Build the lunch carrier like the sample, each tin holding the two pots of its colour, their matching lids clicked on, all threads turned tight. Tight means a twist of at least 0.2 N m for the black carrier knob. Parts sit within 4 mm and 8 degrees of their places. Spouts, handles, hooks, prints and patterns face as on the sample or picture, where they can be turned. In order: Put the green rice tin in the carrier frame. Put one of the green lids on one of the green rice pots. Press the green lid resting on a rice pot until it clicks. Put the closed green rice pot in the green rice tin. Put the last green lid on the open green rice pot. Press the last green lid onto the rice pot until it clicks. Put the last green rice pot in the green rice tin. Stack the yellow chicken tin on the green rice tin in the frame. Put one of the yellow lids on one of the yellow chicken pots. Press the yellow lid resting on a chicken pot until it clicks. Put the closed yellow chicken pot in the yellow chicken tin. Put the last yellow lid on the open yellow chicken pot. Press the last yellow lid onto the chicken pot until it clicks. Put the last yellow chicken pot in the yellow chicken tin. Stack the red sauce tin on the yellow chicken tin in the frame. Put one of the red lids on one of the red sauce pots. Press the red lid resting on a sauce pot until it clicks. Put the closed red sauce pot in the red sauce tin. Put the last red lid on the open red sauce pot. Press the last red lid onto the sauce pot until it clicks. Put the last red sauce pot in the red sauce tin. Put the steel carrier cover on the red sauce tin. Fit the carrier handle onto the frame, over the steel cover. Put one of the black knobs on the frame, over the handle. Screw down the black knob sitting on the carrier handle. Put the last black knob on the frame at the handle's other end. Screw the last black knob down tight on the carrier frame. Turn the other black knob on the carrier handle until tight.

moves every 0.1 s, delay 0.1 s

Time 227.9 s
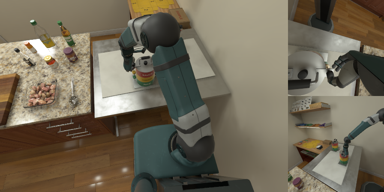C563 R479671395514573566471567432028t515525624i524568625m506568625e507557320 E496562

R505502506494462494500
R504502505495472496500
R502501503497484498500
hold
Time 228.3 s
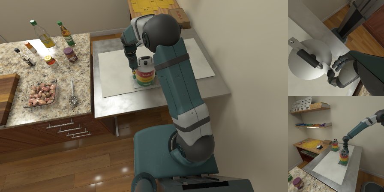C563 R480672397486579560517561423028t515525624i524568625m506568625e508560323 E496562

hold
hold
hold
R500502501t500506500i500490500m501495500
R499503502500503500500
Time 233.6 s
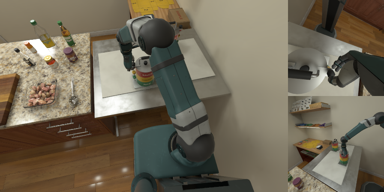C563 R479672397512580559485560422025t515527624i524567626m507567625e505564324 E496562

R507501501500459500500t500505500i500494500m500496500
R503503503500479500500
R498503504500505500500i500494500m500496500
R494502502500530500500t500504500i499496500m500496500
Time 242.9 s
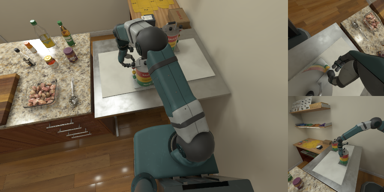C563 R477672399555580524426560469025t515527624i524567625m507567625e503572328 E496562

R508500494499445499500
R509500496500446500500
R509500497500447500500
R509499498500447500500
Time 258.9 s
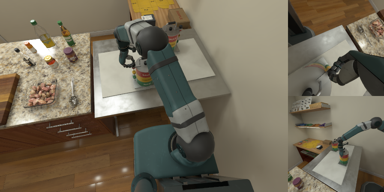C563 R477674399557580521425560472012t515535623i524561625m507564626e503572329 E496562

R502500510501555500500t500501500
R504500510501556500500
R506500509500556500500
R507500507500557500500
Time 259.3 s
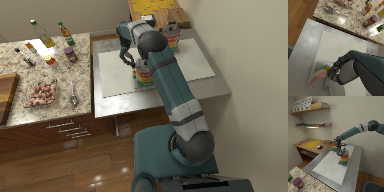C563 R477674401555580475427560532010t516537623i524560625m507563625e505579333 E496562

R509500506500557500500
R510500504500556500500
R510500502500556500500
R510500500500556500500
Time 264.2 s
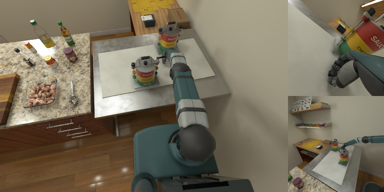C563 R543726451500600500505500600028t515525624i524567626m506569625e541631345 E496562

Rt500503500i500494500m500496500
Rt500503500i500494500m500496500
Rt500499500i500499499m500496500
Ri499500499m500496500
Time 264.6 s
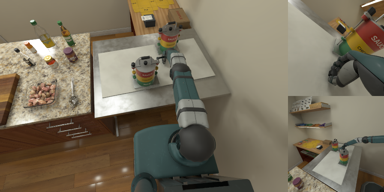C563 R543726451500600500505500600020t515527624i524561626m506565625e541631345 E496562

Rm500495500
Rt500506499i499496500m500500499
Rt500512498i499494499m500499499
Rt501516496i499492498m500497498
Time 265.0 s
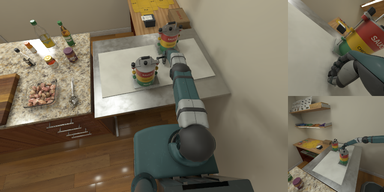C563 R543726451500600500505500600020t515526624i524561625m506561625e541631345 E496562

R500498500t501512497i499494498
R499487499t501510497
R498475497
R493461492499499500500t502511497i499493498m500495498
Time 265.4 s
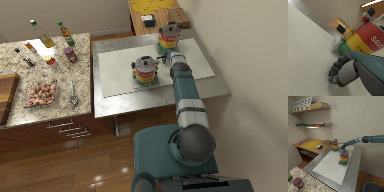C563 R542724450500600500505500600017t515529624i524560626m506563625e541628345 E496562

R489454485t502510498i499494498
R487450480498498500500t502511498
R487451477t501513497i499493498m499495498
R487452475499498500500t501514496i499492498m499494498
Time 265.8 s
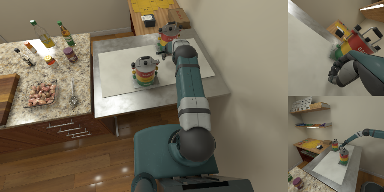C563 R539707445500600499503501600018t515528624i524560625m507562625e540602346 E496562

R487452473499498500500t501515495i498492497
R486454471499497500500t502516495i498491497m500492497
R486456469500497499500
R485459466500497499500
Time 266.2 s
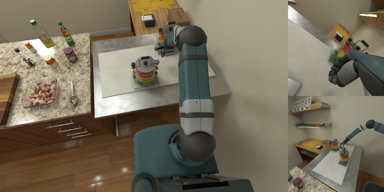C563 R534688435500600499500501600016t515529624i524560625m506562625e537577339 E496562

R484461464500497500500
R482466461500496500500
R481471461500496500500
R482481466
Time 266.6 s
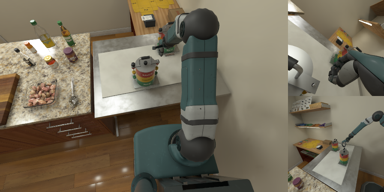C563 R527672420501600500496500600016t515529624i524559625m506562625e534558328 E496562

R486491475499498501500
R491498487
R496500496t501513497m500493498
Rt501510498i499493498m500495498
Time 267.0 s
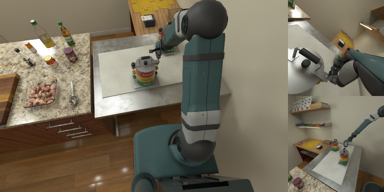C563 R522667409500600500492500600016t515529624i524559625m506562625e532550320 E496562

hold
Rt501512497
hold
hold
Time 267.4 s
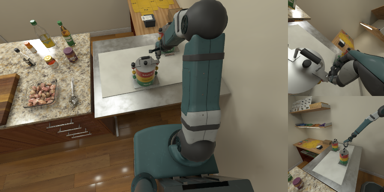C563 R521667409500600500492500600017t515528624i524559625m506562625e532550320 E496562

R500507500
R499514501
R499515501500499500500
R499511501
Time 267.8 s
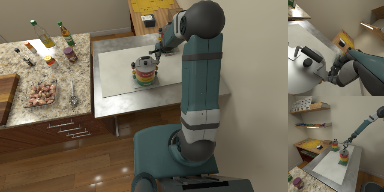C563 R521670410500600500492500600017t515528624i524559625m507562625e532552322 E496562

R500508500
R500506499
R500504499
R500502500
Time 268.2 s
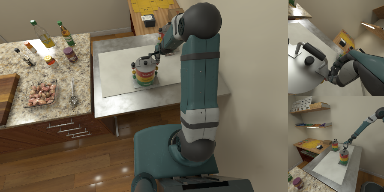C563 R521674410500600500492500600017t515528624i524559625m507562625e532554324 E496562

hold
hold
R500501500t502509498i499495498m500496499
R500502500500500500500t501503500i499498500m500499500
Rt500499500i500501500m500501500
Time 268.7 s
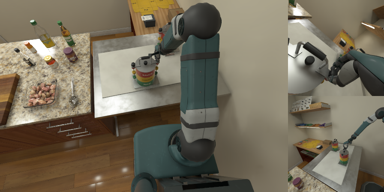C563 R521674410500600500492500600017t515528624i524558625m507562625e532554324 E496562

R500500500t500497500i500503500m500503500
R499496501497496497500t500495500i500505500m500505500
R498492503493491493500t500499500i500505500m500501500
R497493505487483489500t500499500i500507500m500503500
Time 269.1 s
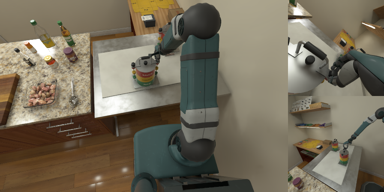C563 R521674409502600498490502599023t515525625i524562626m507565625e532554324 E496562

R495498505482476485500t500501500
R494500506479470485500
R494501505478468486500i499501500
R496500502477468488500
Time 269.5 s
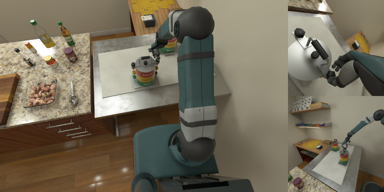C563 R520672411523595480463528588028t515525625i524568626m507568625e530559328 E496562

R496500500478469491500
R497500499482474494500
R498501499487481497500
R499501499492490499500
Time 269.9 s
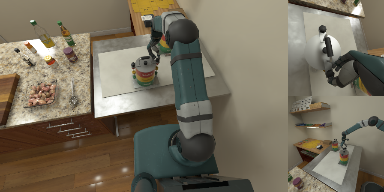C563 R519672411547583468437556553028t515525625i524568626m507568625e527573336 E496562

hold
hold
hold
hold
R502501499t500507500i500494500m500495500
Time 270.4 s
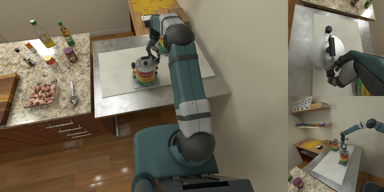C563 R519672411551580467433560543028t515525625i523568626m507568625e526577338 E496562

R504503498500504500500
R506503501500523500500t500506500i500494500m500495500
R506501504500544500500t500506500m500495500
R508501504500556500500t501505498i500497499m500497499
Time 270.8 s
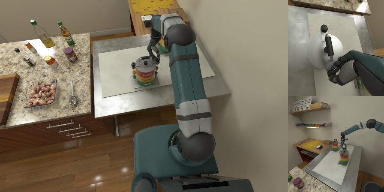C563 R520673411543580458443560556017t515532625i524563626m507564626e527577339 E496562

R511501503500559500500t501505498i500497499
R511501500500559500500m499497498
R510500498500559500500
R510500497500558500500
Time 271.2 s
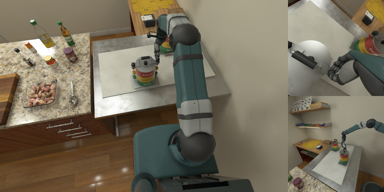C563 R522673411498580440502560580011t516537623i524562625m506564625e531577339 E496562

R509500495500557500500m500497499
R507500493500556500500i499498499
R505500492500556500500t500501500i499497499m500497499
R504500492500556500500
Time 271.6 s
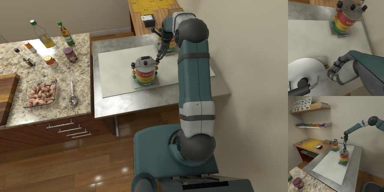C563 R523673411456580460559560554010t516537623i524561625m506563625e534571336 E496562

R502500491499555500500
R500500491499554500500
R498500491500553500500
R497500491500552500500
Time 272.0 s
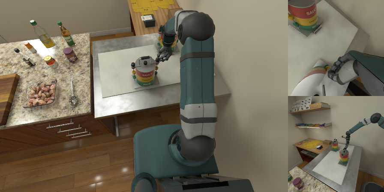C563 R524673409440580502580560498009t516537623i523560625m506564625e535565332 E496562

R495500492500552500500m500496499
R494500493499552500500
R493500495499551500500
R492500496500550500500
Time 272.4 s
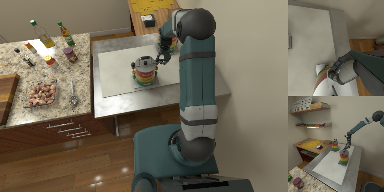C563 R523673408456580541558560445009t516538623i523560625m507564625e532560329 E496562

R492500497500547500500
R494499498500531500500t500498500i500501500m500498499
R498497498500513500500t499493501i500505501m500501500
R500497498t499489501i500507500m500503500
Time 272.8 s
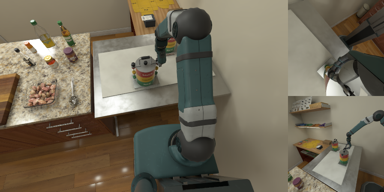C563 R523673407483580558522560423010t516537623i523561625m507564625e529559328 E496562

R501498499i500506500m500504500
hold
hold
hold
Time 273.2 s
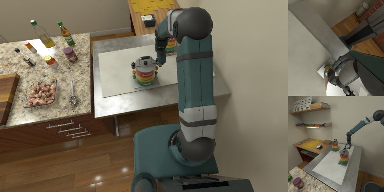C563 R523672406484580558522560423025t515527624i523567625m507567625e529559327 E496562

hold
R503500501500481500500
R506500503500461500500
R508500505500451500500
R507500506500450500500
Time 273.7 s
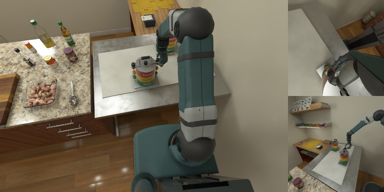C563 R523672407469580552541560431026t515527624i523568625m507568625e531559328 E496562

R505501507500450500500
R503501508500449500500
R502500509500448500500
R501500509500448500500
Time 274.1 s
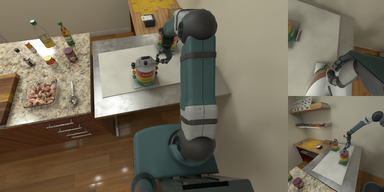C563 R524672408443580519576560474026t515527624i523568625m507568625e534561330 E496562

R499500509501447500500
R497500509501446500500
R495499509500445500500
R494500508500445500500
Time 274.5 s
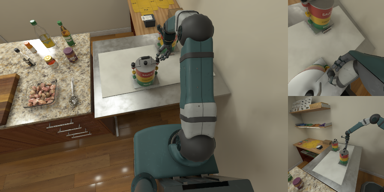C563 R524672410445580475573560533026t515527624i523568625m507568625e535567334 E496562

R492500506500444500500
R491500504500444500500
R490500502500443500500
R490500501500442500500
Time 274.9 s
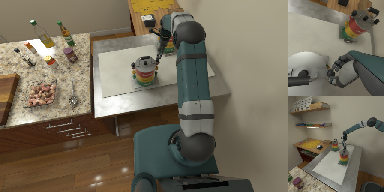C563 R523672412479580443527561575026t515527624i523568625m507568625e533575338 E496562

R490500498500442500500
R490500496500442500500
R491500494500442500500
R493500493500445500500t500504500i500495500m500495500
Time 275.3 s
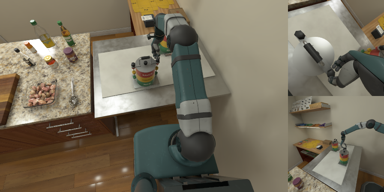C563 R520672412527580446464560571026t515527624i523568625m507568625e529578339 E496562

R498502495500465500500i500491500
R502503497500490500500i500496500m500495500
R506503501500521500500t500503500i500496500m500495500
R507501504500544500500t500503500i500497500m499500500
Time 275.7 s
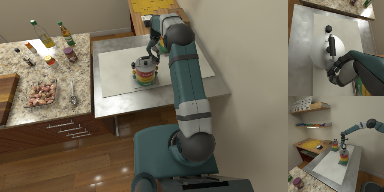C563 R520673410550580466434560545017t515530624i524561625m507563625e526577338 E496562

R509501504500556500500i500497500
R510500503500559500500t500503500i500501500m500500499
R511500501500559500500t501505499i499497499m500495499
R511500500500559500500
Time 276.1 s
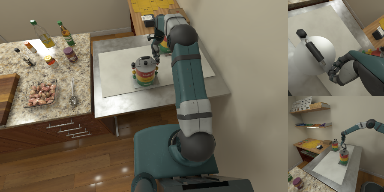C563 R521673411517580442477560577014t515533624i524560626m506564625e530578339 E496562

R510500498500559500500
R509500495500558500500
R507500493500557500500
R505500492500557500500
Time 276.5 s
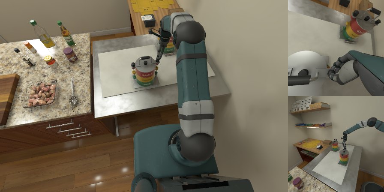C563 R523673411470580448540560569009t516537623i524560625m506562626e534573337 E496562

R504500491499556500500
R502500491499555500500
R500500491499554500500
R499500491500554500500
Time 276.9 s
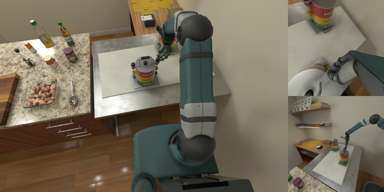C563 R524673410442580484577560521009t516537623i524560625m506562626e535566333 E496562

R497500491500553500500
R495500492500552500500
R494500494500552500500
R493500495499552500500
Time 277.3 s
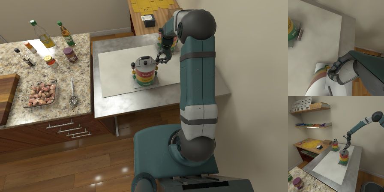C563 R524673408446580528571560464009t516537623i524560625m506562626e533561330 E496562

R492500496499551500500
R492500497500548500500
R495498497500532500500t500497500i500500499m500499499
R498496498t499493501i500504500m500502499
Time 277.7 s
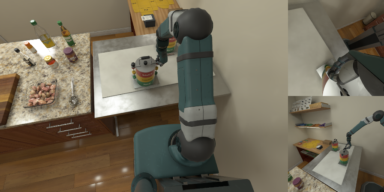C563 R522673407477580555530560426009t516537623i524560625m506562626e530560328 E496562

R501497499500503500500t499490501i500507500m500506500
Ri500507500
Ri500504500
hold
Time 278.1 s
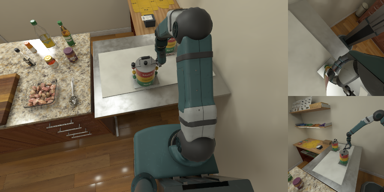C563 R523672406484580558522560423023t515528624i524566625m506566625e529559328 E496562

hold
hold
R504500501500480500500
R506500503500461500500
R508500505500451500500
